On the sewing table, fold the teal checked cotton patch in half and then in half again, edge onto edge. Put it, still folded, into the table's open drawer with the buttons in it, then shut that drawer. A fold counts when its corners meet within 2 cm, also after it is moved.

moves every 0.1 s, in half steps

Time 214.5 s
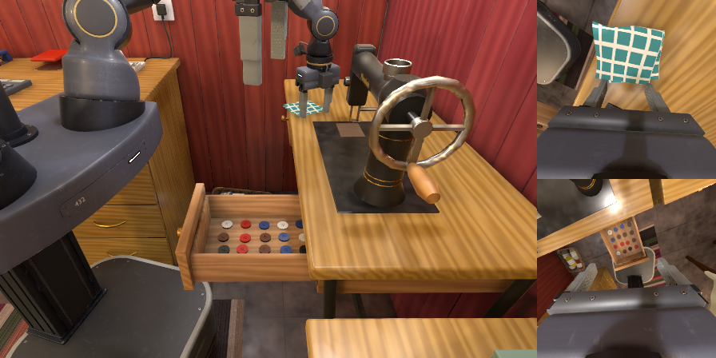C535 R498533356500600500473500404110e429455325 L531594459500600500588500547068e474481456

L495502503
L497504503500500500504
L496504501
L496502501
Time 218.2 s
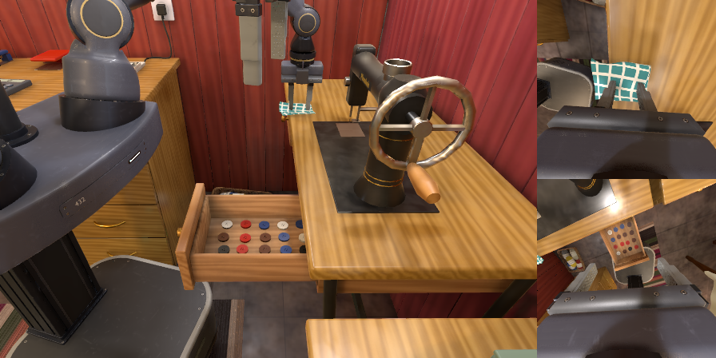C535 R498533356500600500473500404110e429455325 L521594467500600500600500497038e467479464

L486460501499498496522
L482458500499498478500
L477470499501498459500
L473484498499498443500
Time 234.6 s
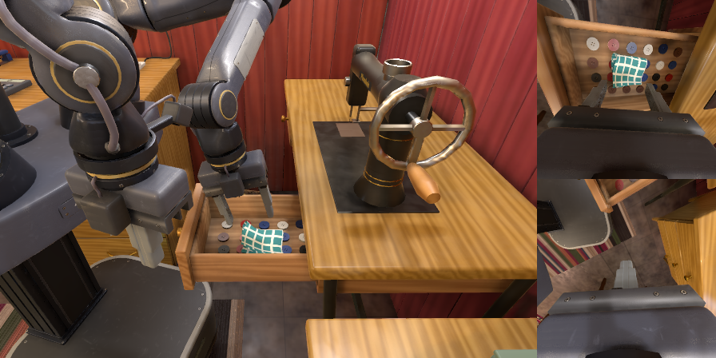C535 R464577313500600500594500467000e421456295 L490605362524597500597476501069e498511427

R478530530500484500500
R469546544500476500500
R461556554500470498500
R458560559500470498500
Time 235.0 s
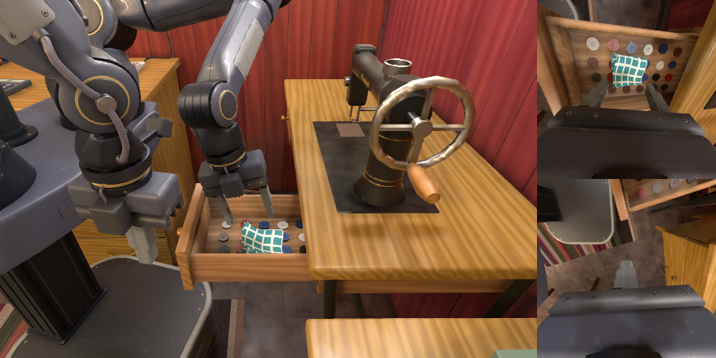C535 R457588323500600500599500485000e430458300 L490605362524597500597476501069e498511427

R460556557500472500500
R469542542500478500500
R478530528500484500500
R489516513500492500500
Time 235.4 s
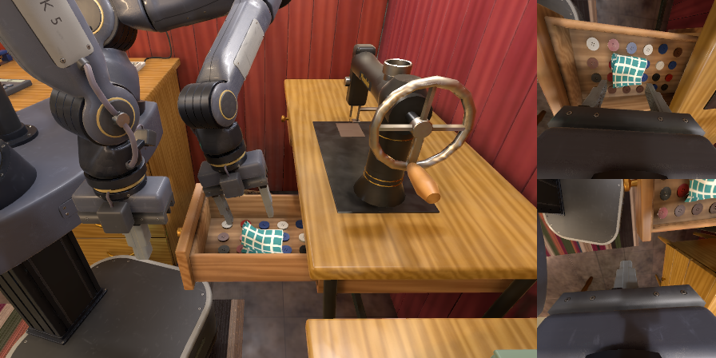C535 R451595331500600500600500500000e439462315 L490605362524597500597476501069e498511427

hold
hold
R498502500
L498502500500500500460
L500514498500500500460
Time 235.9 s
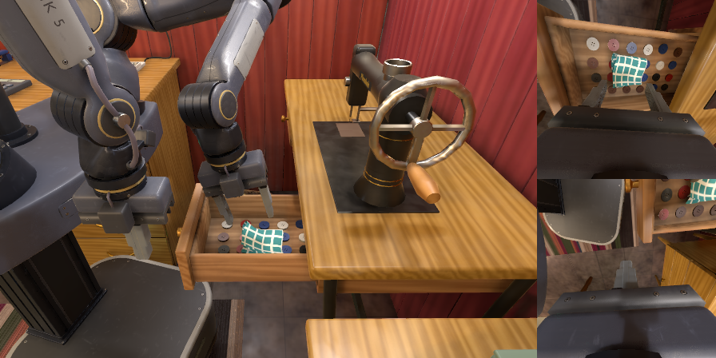C535 R451596331500600500600500500000e440462316 L490605362524597500597476501069e498511427

L501526494500500500460
L500530492
L500532492
L501530494500500498460
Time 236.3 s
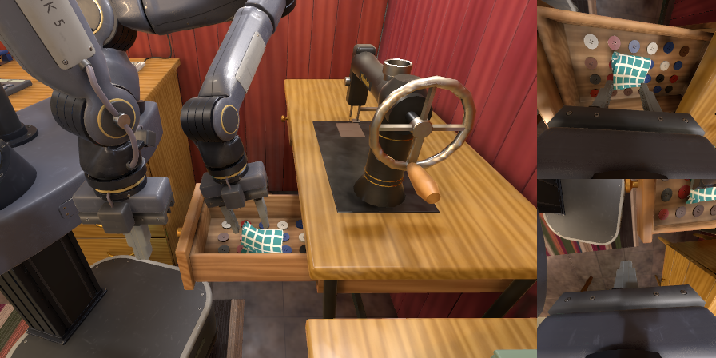C535 R451596331500600500600500500000e440462316 L490611361524597500597476501041e499515424

L501530494500500500473
L498528492500500500500e504522491
L497526495e503522493
L496524499e501520496
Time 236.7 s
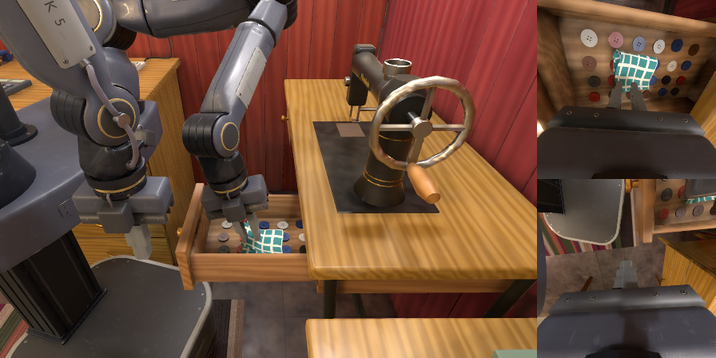C535 R451596331500600500600500500000e440462316 L490617360524597500597476501014e500520422

L493522497
L495518497
L498518499
L498516500
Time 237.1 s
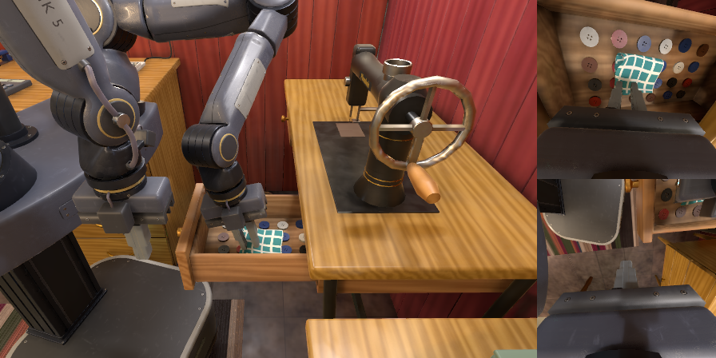C535 R451596331500600500600500500000e440462315 L490621359524597500597476501014e500524420

L498514500
L498508500
L498506500
L499494502
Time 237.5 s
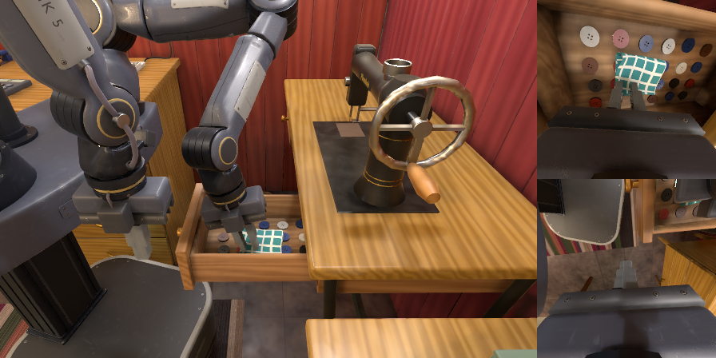C535 R451596331500600500600500500000e440462315 L489622359524597500597476501014e500524420

L499478502500500500503
L499466502
L499462502500500500523e497470513
L500456508e494466520
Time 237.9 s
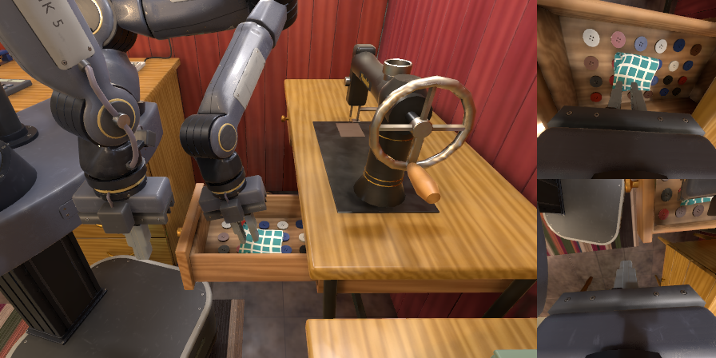C535 R451596331500600500600500500000e440462315 L489615359524597500597476501019e500519422

L501452514500500500531e491458525
L501456514e491460523
L501464512e492468518
L499482506
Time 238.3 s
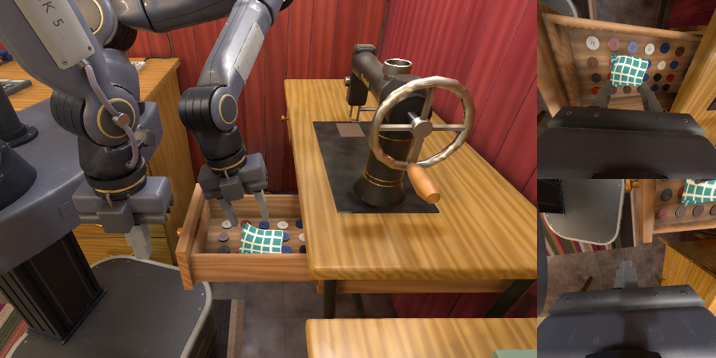C535 R451596331500600500600500500000e440462316 L490606362524597500597476501050e498511426

L499496502
hold
hold
L505480503501496494500
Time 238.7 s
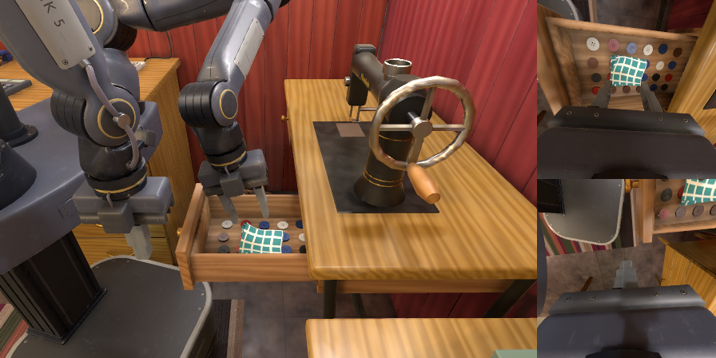C535 R451596331500600500600500500000e440462316 L490605363524597500597476501050e498511427

L510454508501490487506
L518432525502484481500e481442517
L523426546502482481518e472434537
L528434569502484483500e464434558
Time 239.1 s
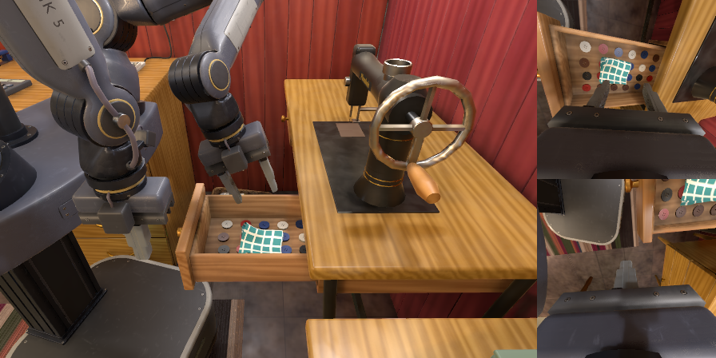C535 R451596331500600500600500500000e440462315 L494592368535594504593465510067e494500431

R499504504 L531446587505486485514e457438572
R498518519501500498500 L530454596505486485500e450442575
R498532537501500494500 L528454594503486485513e441442573
R499548560500500492500 L528452596503484485500e432440571
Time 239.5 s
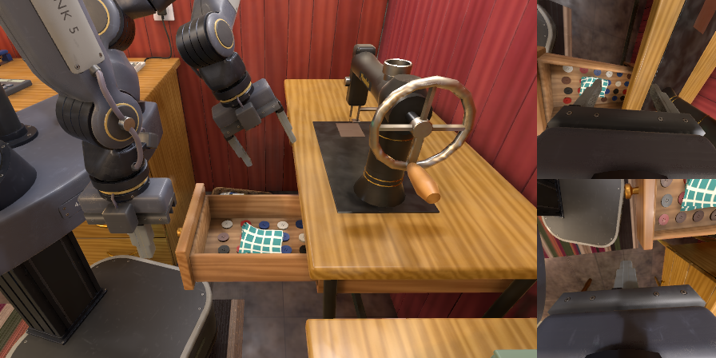C535 R451599335502600500600498500000e443464325 L500580388545589510587454519094e483487447

R501558574500500492500 L528454594505486487511e424442563
R500556570500500492500 L527456588505486487500e422444553
R501548559500500492500 L525456582503486487505e420446543
R513528536500500492500 L518468561502490489500e436458527
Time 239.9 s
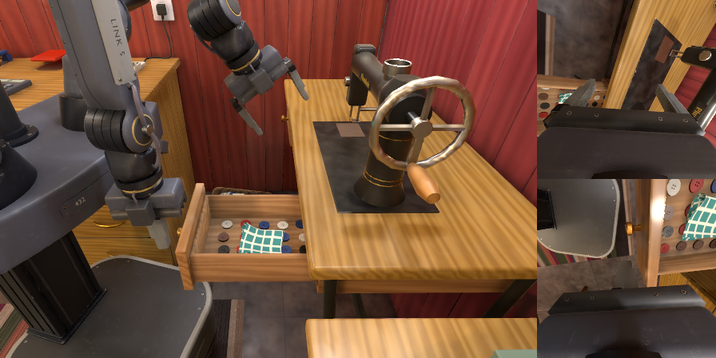C535 R451610350507600500600493500000e443475357 L507570407552584518579445527110e467475459

R523516517500500490500 L512478542503494493500e452470515
R528506506502500491500 L505490519
R531502501502500491500
R538502497499500488500
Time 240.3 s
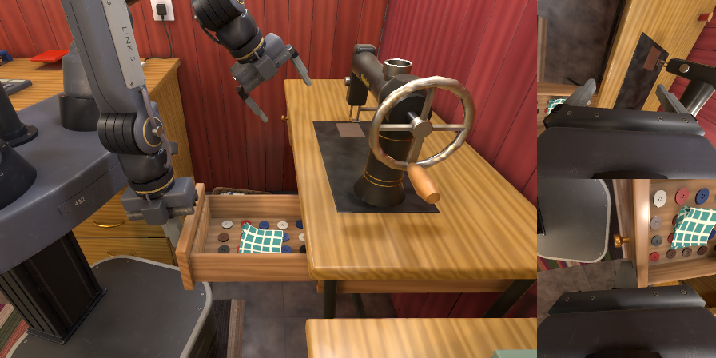C535 R457612352514599500599486500000e442478363 L508567413553582520577443528110e461472461

R549502499498500484500
R566502499501500477500
R582502499501500471500
R590502500499500469500
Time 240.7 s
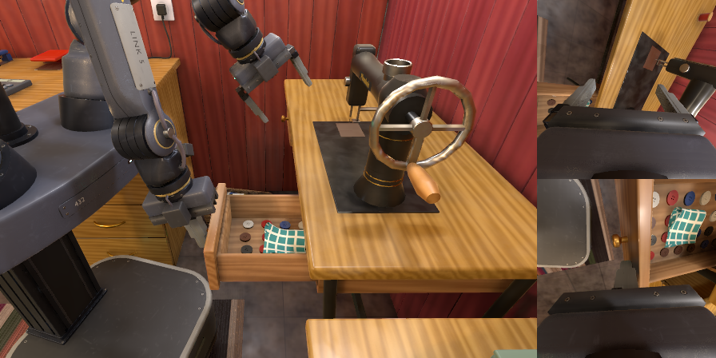C535 R469612352526596500596474500000e438483373 L508567413553582520577443528110e461472461

R590502500499500469500
R588500500501500469500
R590498500501500469500
R582498499500500473500
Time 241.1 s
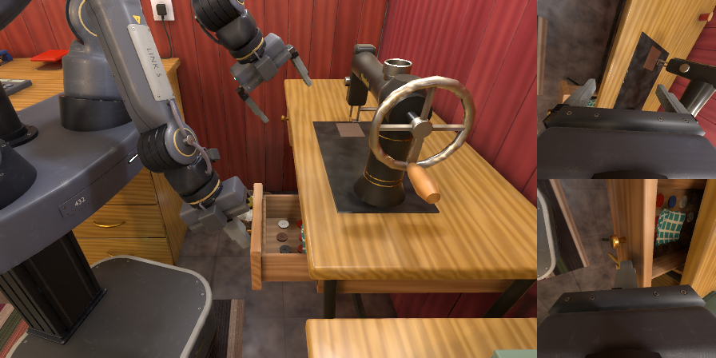C535 R491612353549587500587451500000e436495383 L508567413553582520577443528110e461472461

R574500499499500480500
R567500499
R562500500
R553500500
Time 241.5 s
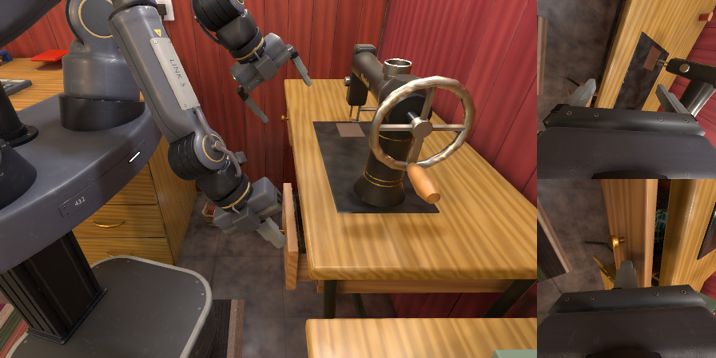C535 R506612353557582500582443501000e441500381 L508567413553582520577443528110e461472461

R543500498
R533500499
R526500498
R522500499
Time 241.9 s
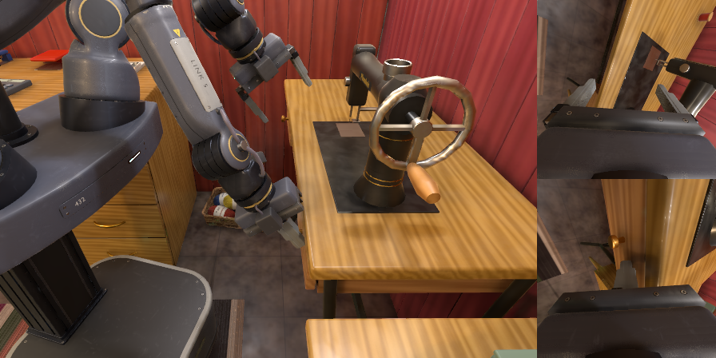C535 R514612353556583500583444501000e446499376 L508567413553582520577443528110e461472461

R520500499
R518500498
R516500498501500496500
hold
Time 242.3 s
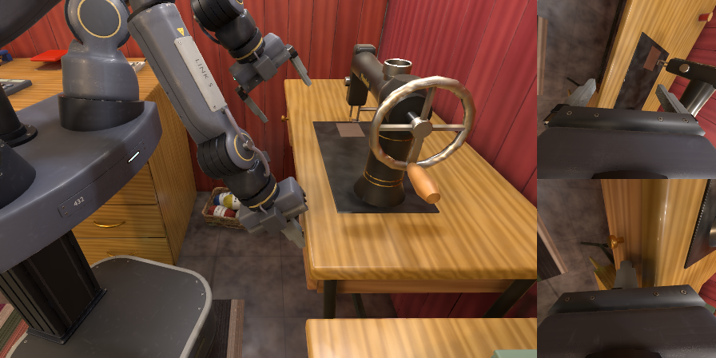C535 R515612353556583500583444501000e447498374 L508567413554582520577443528110e461472461

hold
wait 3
L501502496
hold
hold
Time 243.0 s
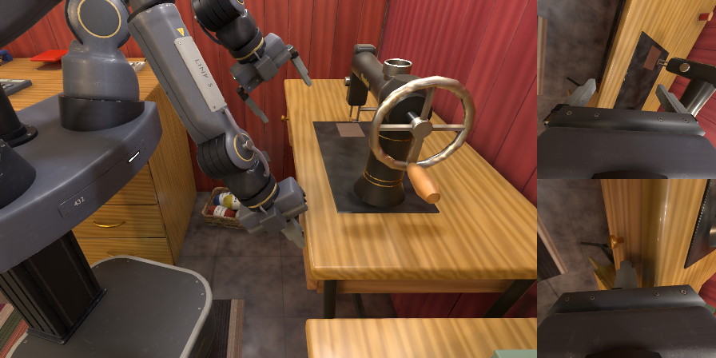C535 R515612353556583500583444501000e447498374 L508567413554582520577443528110e462472461

hold
R498496499
R477490499501500496518
R450476497500500502500
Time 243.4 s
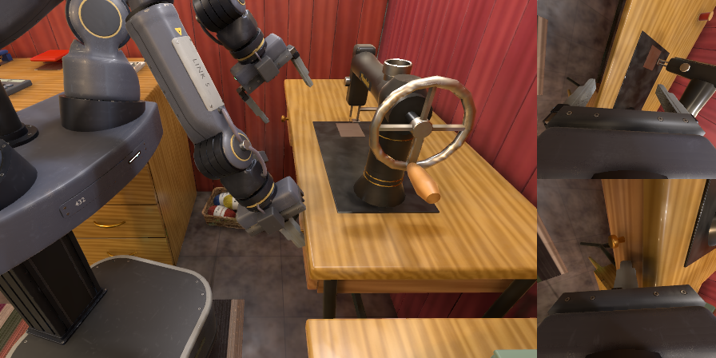C535 R514611353557582501582443501000e446498376 L509567413553582520577443528110e462472461

R427464496500500508540
R425448495500500516540
R431440494499500523540
R438436490500500525540 L500502498
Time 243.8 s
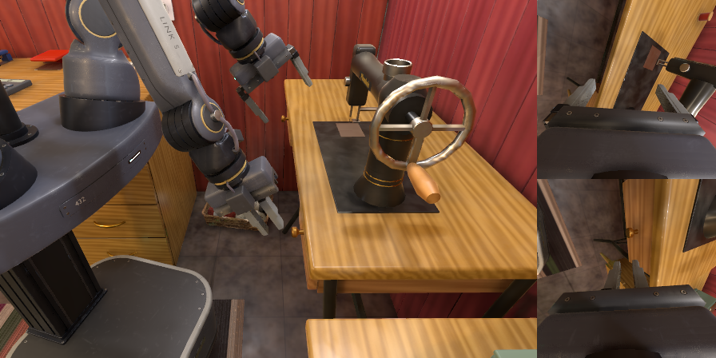C535 R501602352549587500587451501020e440479367 L508567413554582520577443528110e461472461

R447444492499500523540
R459454493500500518540
R472468494501500512540
R485484497499500506539
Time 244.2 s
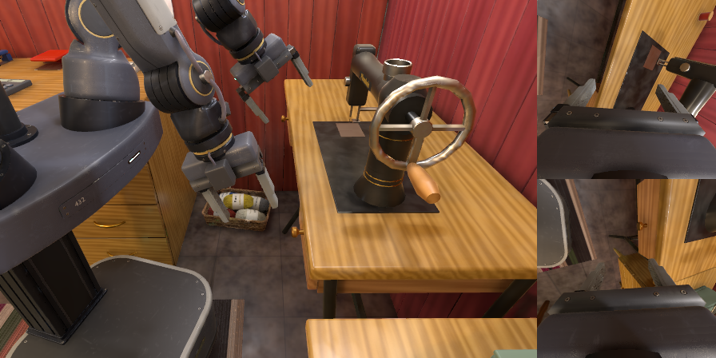C535 R490590351535594500594465500085e439464343 L509567413553582520577443528110e462472461

hold
hold
hold
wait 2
R498502499
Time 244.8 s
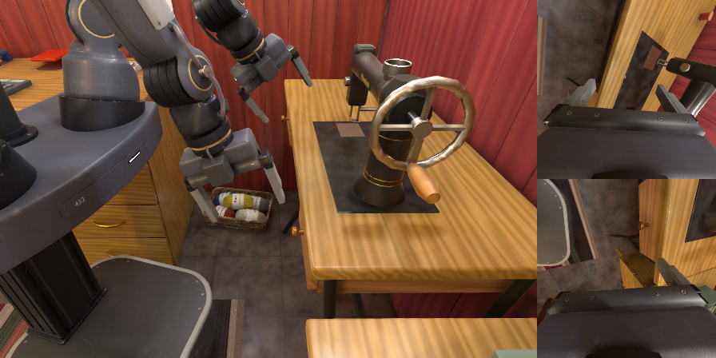C535 R490589351534594500594466501110e439464341 L509567413553582520577443528110e461472461

R497504497
hold
hold
hold
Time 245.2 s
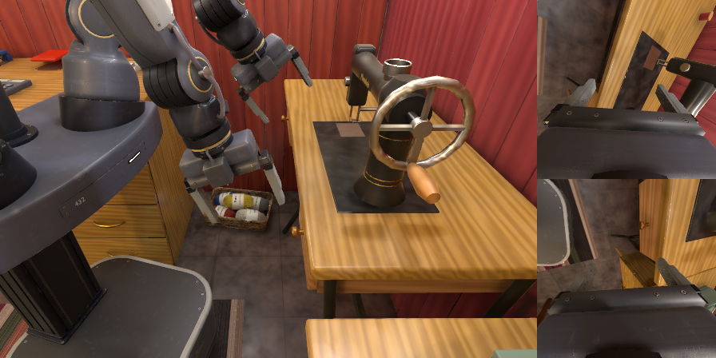C535 R490590350534594500594466501110e439464342 L509567413553582520577443528110e461472461

hold
hold
hold
hold
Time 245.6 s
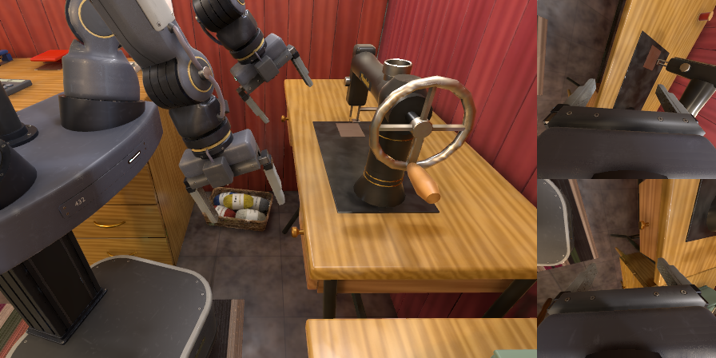C535 R490590350534594500594466501110e439464342 L509567413553582520577443528110e461472461

hold
hold
hold
hold
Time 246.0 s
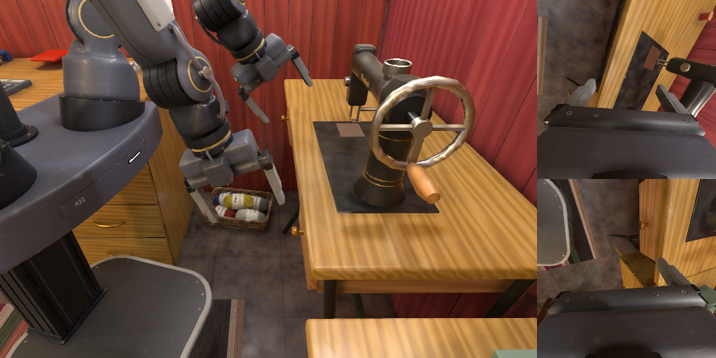C535 R490590350534594500594466501110e439464342 L509567413553582520577443528110e461472461

done
